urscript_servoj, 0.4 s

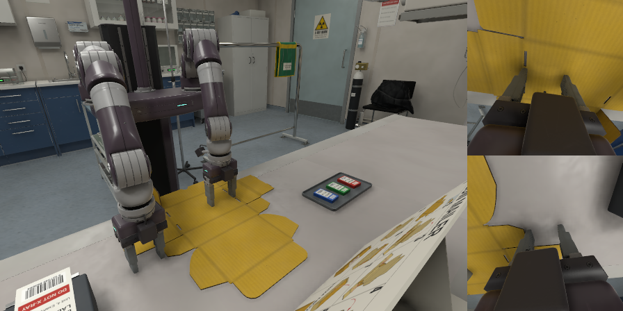R joints 7 78 9 47 -2 47 -9, 588 -257 13, -2 -2 -100, 6 -100 2, 50. L joints -22 62 21 67 1 31 22, 492 11 16, -1 0 -100, 0 -100 0, 70. Torso joints 706. Base. Camera 1037 -339 428, -74 55 -39, 60 80 -3
servoj([0.1178, 1.3676, 0.1530, 0.8138, -0.0292, 0.8213, -0.1600]) # right
rq_move(119) # right
servoj([-0.3854, 1.0789, 0.3592, 1.1695, 0.0119, 0.5462, 0.3781]) # left
rq_move(65) # left
set_torso([0.706])
set_base([0.000, 0.000, 0.0000])

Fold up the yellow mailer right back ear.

servoj([0.1054, 1.3702, 0.1528, 0.8120, -0.0306, 0.8227, -0.1462]) # right
rq_move(118) # right
servoj([-0.3821, 1.1026, 0.3674, 1.1626, 0.0266, 0.5325, 0.3619]) # left
set_torso([0.705])
set_base([0.000, 0.000, 0.0002])
